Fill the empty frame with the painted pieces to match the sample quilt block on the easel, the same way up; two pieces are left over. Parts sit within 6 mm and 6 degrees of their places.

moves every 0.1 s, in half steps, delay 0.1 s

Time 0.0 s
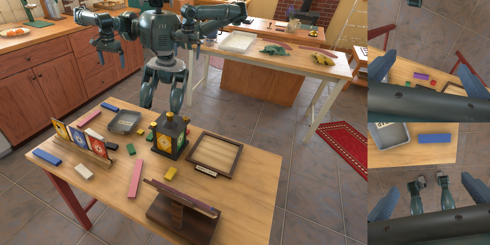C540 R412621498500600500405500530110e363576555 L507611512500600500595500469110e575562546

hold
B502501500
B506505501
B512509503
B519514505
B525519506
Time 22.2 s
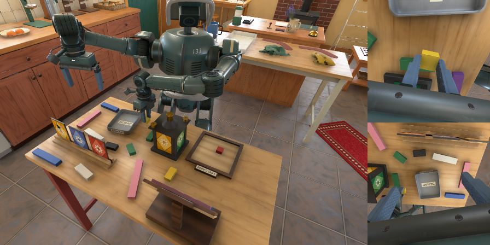C540 R412604414500600500401500516110e382576478 L461662442499600499551501586028e532598418

L596460534
L600462519
L603466503501498498500
L603468486
L601470472503498499500
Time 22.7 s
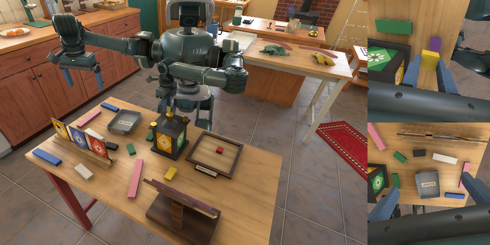C540 R412604414500600500401500517110e382576478 L486651449499600499550502587028e552591413

L598476458
L595484449501498498500
L591492441
L586502437501498498500e613510534
L582514431e600514540
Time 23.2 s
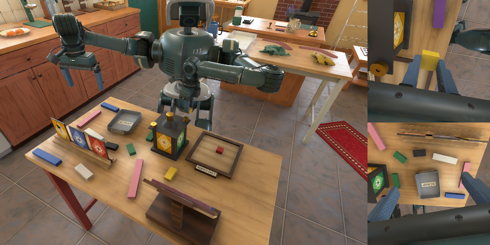C540 R412604414500600500401500516110e382576478 L513645437499600500548501588028e585590415

L576524429500498500500
L567542431
L560556434
L552568438498498499500
L548574443
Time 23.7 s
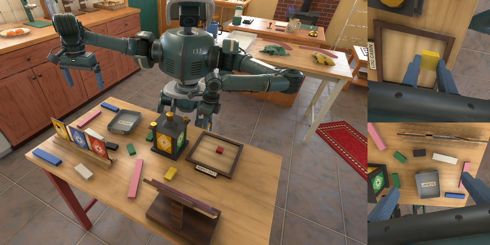C540 R412604414500600500401500516110e382576478 L533654419499600501547500588028e608597426

L537572456
L523562470500498500500
L509536486
hold
L500500500
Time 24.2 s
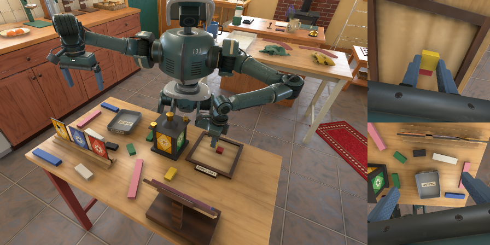C540 R412604414500600500401500517110e382576478 L541671408500600500546500589028e613605430

hold
hold
L499504502498500499500
L499508504499500497500
L499510504
L500510500e497494497
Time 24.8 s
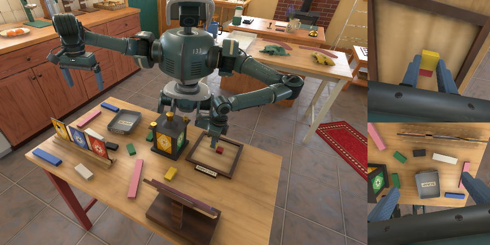C540 R412604414500600500401500517110e382576478 L541672409500600500546500589028e612605429

L501510498e500498500
Re500502500 L501510498e500504500
L500512500
L500512500
L501508498
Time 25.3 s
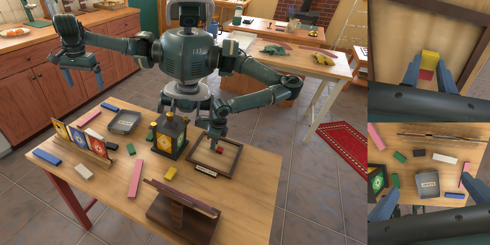C540 R412604415500600500401500517110e382577478 L541675409501600500546500589028e612606429

L503510499
L503508499
hold
hold
hold
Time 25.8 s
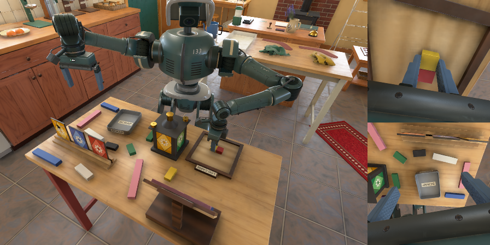C540 R412604414500600500401500516110e382576478 L542677408501600500546500589028e612607429

L500500500500500500510
L500500500500500500508
hold
hold
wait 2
L499478497
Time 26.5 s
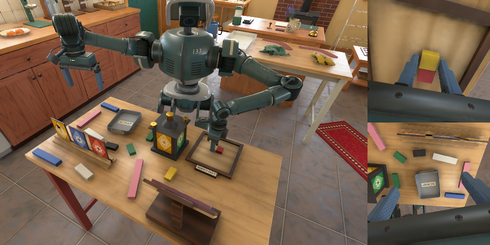C540 R412604414500600500401500517110e382577478 L542677408501600500546500589036e612607429

L495458490500500500540
L483450464
L469452438
L456464421
L451476417
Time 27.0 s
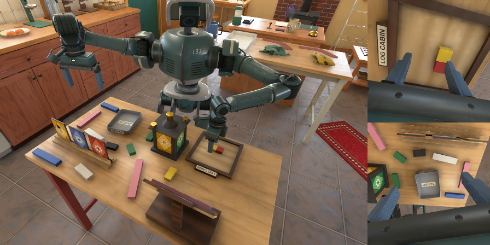C540 R412604414500600500401500517110e382576478 L537666399501600500545500589064e608603426

L446482419500502500500e430490458
L439486421e422490462
L431492425
L426496433
L417500447
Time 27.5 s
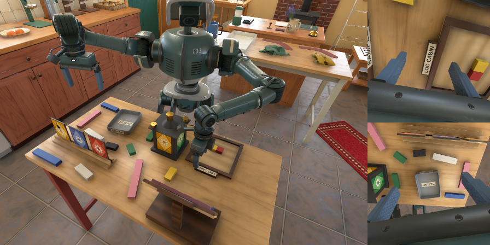C540 R412604414500600500401500517110e382576478 L520663377501600501546499589076e587601415

L410504460
L407512480
L408522497497502501500
L430536507
L457544508
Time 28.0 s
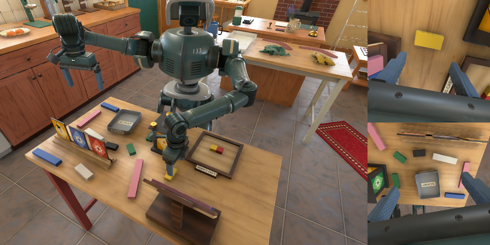C540 R412604414500600500401500517110e382576478 L496666371500600500547499588076e561603411

L481530506
hold
hold
hold
L500506500500498500500
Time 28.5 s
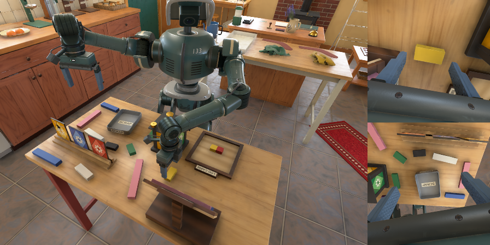C540 R412604414500600500401500516110e382576478 L493671372500600500547500588076e555607412

L502514501
L502520501500498500500
L502524501500496500500
L500526500
L500524500
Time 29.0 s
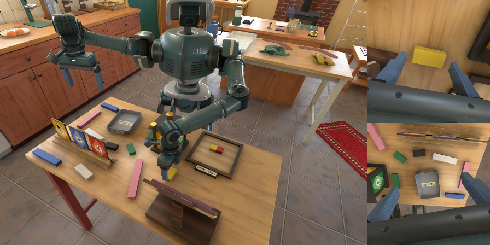C540 R412604414500600500401500517110e382576478 L493676372500600500545500589076e555609412

L500516500
L500510500
hold
hold
L500500500500500500460
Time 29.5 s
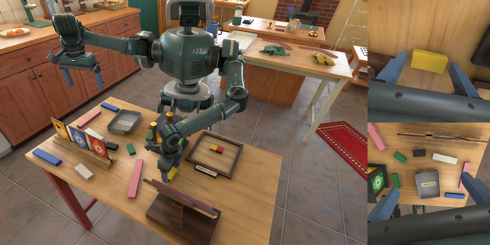C540 R412604414500600500401500517110e382576478 L493679372500600500545500589076e555611412

L500500500500500500460
L500500500500500500460
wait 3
L500500500500500500460
L500500500500500500460
L500500500500500500490
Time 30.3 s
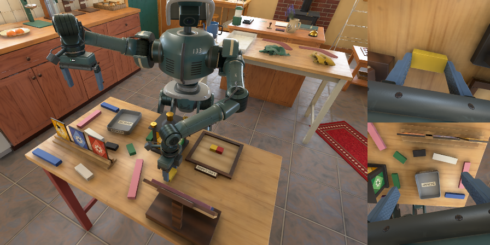C540 R412604414500600500401500517110e382576478 L493679372500600500545500589059e555611412

L500500500500500500490
L500500500500500500490
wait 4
L500480500500496500500
L503460497500490500500
L513452492500478500500
L526454488500468500500
L540462484499464502500
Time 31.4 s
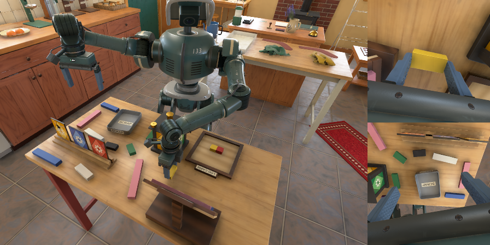C540 R412604414500600500401500517110e382576478 L494672372500600500537500593058e556607412

L546472484499464502500
L553482489500462500500
L554488496500462500500
L556492505502464501500
L555496513502464501500
